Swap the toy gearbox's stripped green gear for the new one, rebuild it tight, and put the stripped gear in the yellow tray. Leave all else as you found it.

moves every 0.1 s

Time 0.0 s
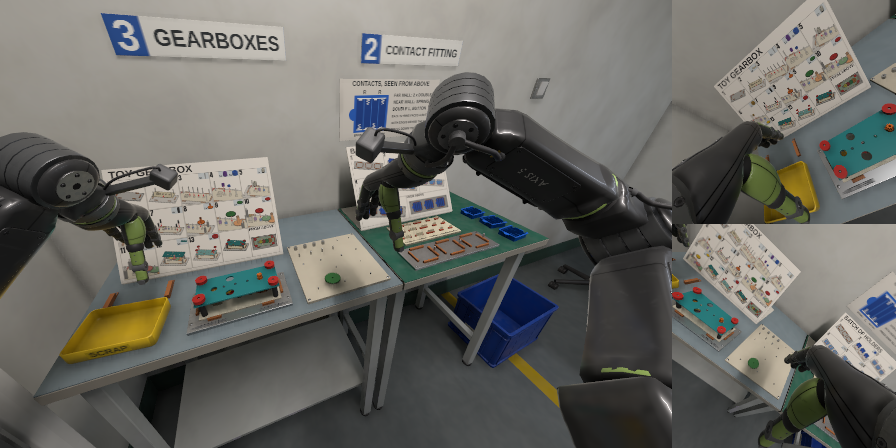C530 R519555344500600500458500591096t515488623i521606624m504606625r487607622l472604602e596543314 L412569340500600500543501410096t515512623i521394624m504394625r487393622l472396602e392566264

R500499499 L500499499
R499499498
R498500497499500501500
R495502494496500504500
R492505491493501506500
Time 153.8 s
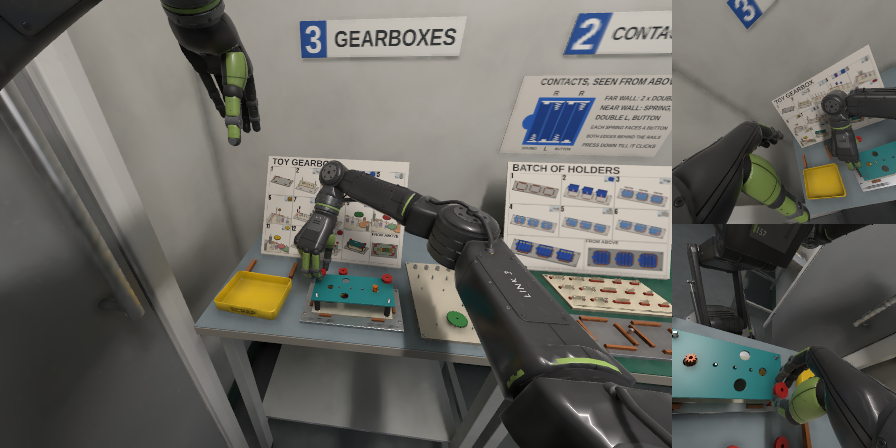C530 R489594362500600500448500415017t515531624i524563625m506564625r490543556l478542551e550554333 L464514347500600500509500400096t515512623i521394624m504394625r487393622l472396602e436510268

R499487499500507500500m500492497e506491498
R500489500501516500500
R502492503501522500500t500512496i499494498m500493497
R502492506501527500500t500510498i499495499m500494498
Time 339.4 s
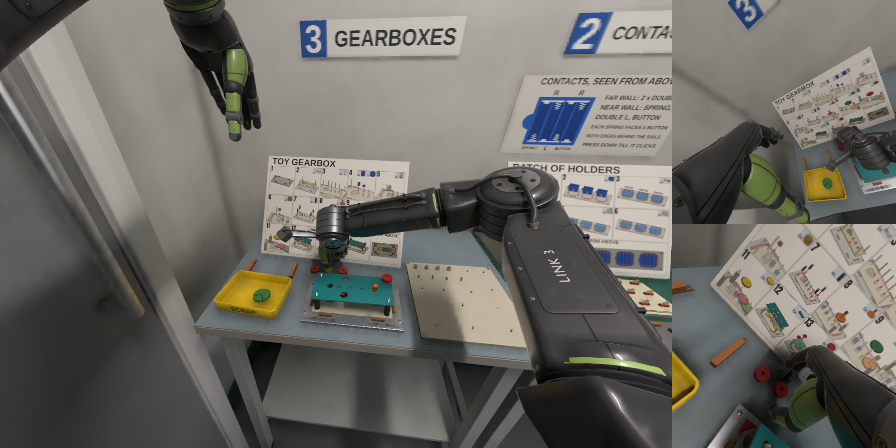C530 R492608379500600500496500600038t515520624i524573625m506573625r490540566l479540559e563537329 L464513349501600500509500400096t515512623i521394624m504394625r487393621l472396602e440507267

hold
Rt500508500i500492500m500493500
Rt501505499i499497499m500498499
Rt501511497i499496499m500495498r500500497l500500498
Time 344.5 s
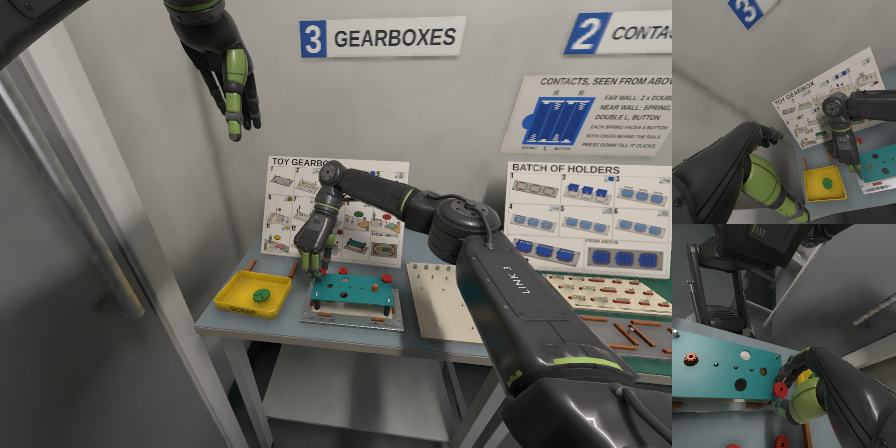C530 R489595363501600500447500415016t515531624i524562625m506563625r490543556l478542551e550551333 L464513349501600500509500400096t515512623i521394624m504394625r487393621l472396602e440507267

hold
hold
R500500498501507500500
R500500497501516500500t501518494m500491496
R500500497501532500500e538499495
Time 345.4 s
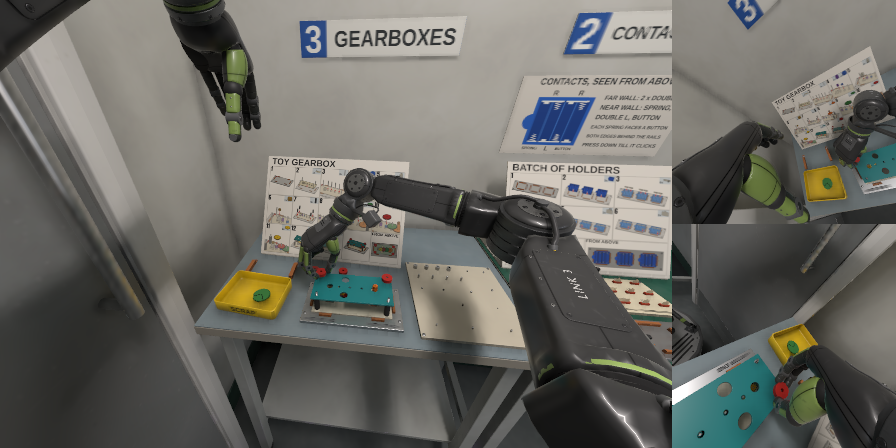C530 R489594362500600501401501483017t513531624i524562625m507563625r490543556l478542551e574548328 L464513349501600500509500400096t515512623i521394624m504394625r487393621l472396602e440507267

R500502497501544500500t504517495
R501502497501541499500
R501503498501540499500e506480492
R501503498501540499500
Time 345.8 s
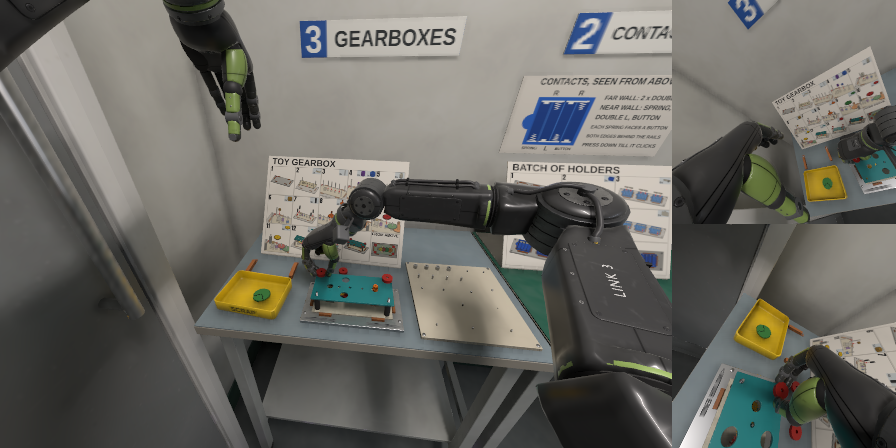C530 R489594362500600500407500537017t513531624i523562625m507563625r490543556l478542551e581539323 L464513350501600500509500400096t515512623i521394624m504394625r487393621l472396602e440507267

R501502498501540499500e495491500
R501502498501542499500e489506507
R500502499502544499500
R500501499502548499500
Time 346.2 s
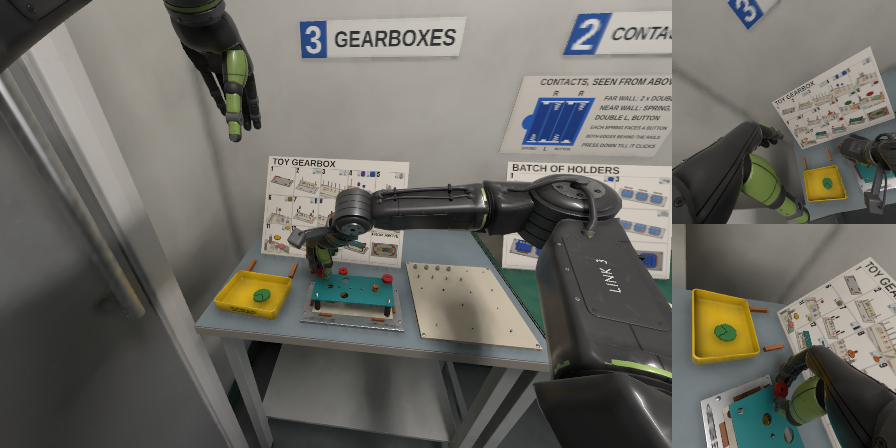C530 R489594362500600500452500588017t514531624i523562625m507563625r490543556l478542551e576538325 L464514350500600500509500400096t515512623i521394624m504394625r487393621l472396602e440507267

R500500499502553499500
R500500499502555499500
R500500499502556499500e447489507
R500499499502556499500
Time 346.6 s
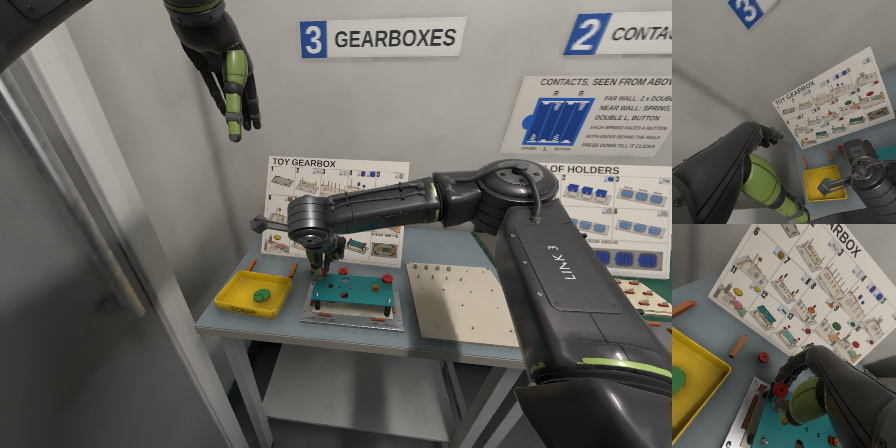C530 R489595362499600500519500598017t514531624i524562625m507563625r490543556l478542551e557533329 L464513350501600500509500400096t515512623i521394624m504394625r487393621l472396602e440507267

R499499499502555498500e447495501
R499499500501555499500e448492496
R500498500501555499500t504517495e451491492
R499498500502555499500e457502494
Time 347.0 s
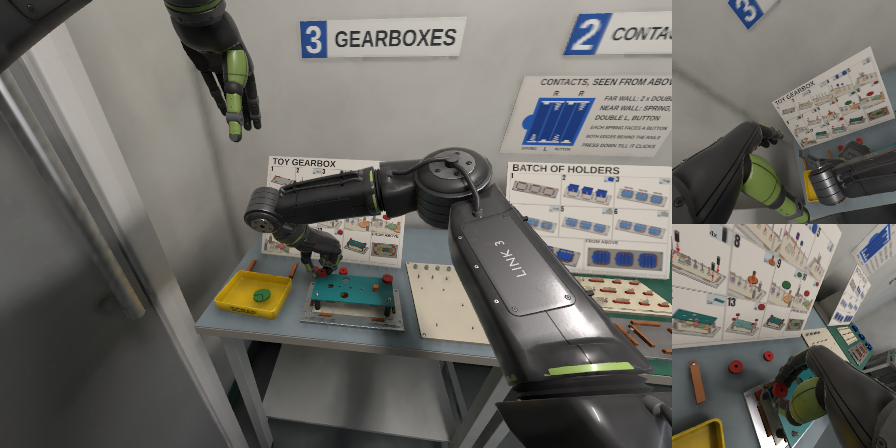C530 R489595362500600500590500543017t514531624i524562625m507563625r490543556l478542551e536530328 L464513350501600500509500400096t515512623i521394624m504394625r487393621l472396602e440507267

R499497500502553499500
R499498499501536500500
R499498499500514500500
hold
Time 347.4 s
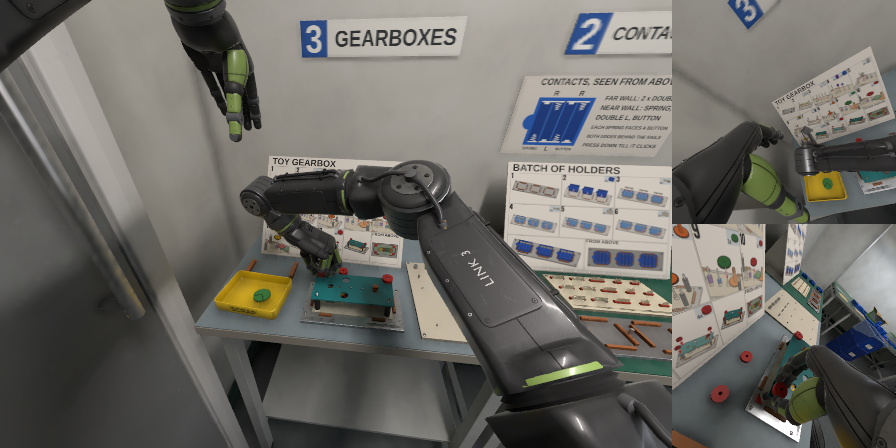C530 R489595362500600500600500491017t515531624i524563625m507563625r490543556l478542551e527535327 L464514349501600500509500400096t515512623i521394624m504394625r487393621l472396602e440507267

hold
R500498499501493500500t502514496i499493498m499492497
R500498499500484500500t501506499i500497499m499497499e505490498
R500498499499468500500t500499500i500501500m500501500
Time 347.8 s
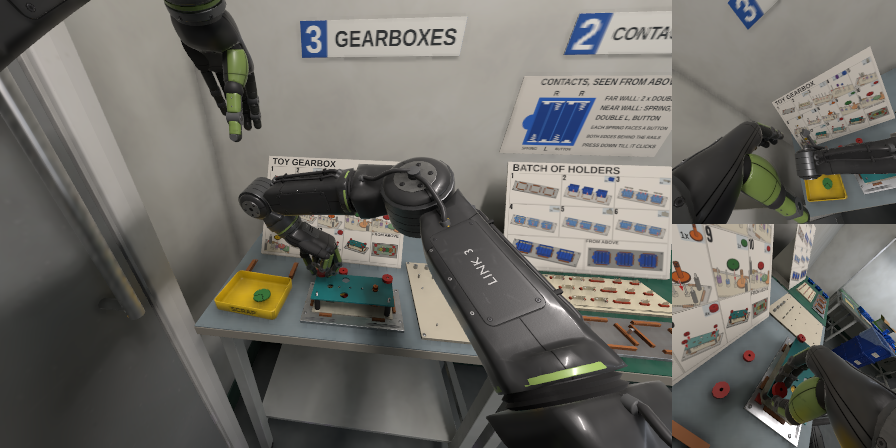C530 R489595362500600500600500502017t516531624i524563625m506563625r490543556l478542551e528533327 L464513349501600500509500400096t515512623i521394624m504394625r487393621l472396602e440507267

R501498500499454500500t499497500i500503500m501503500
R501498500499447500500t499495500i500504500m501505500
R501499499499446500500t499495500i500505500m500505500r500499504l501498502e538486498
R500499498499446500500t499496500l501498503
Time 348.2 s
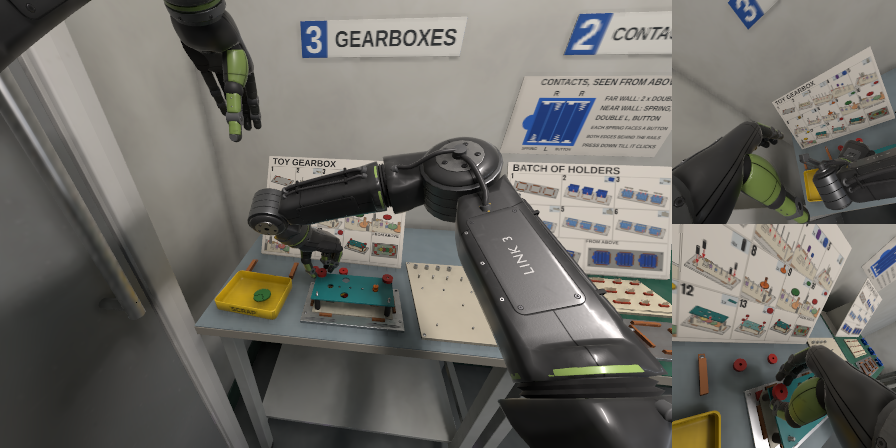C530 R489595362500600500571500570027t515526624i524568626m507568625r490543557l478541552e542526326 L464513349501600500509500400096t515512623i521394624m504394625r487393621l472396602e440507267

R500499498498446500500t500498500r500498507l501498506
R500499498498446500500r500500504e550502497
R500500499498446501500m500499500r500501503
R499500498498447501500r500500502l500500502e549513494
